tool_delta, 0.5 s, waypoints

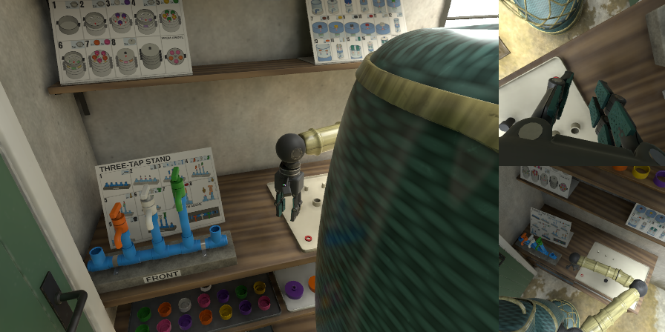R 108 581 736, 0 100 0, -87 0 50, 38. Base. Camera 722, -2 48 88, 100 4 0

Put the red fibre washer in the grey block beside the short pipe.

R439432590500500519500 B500500500
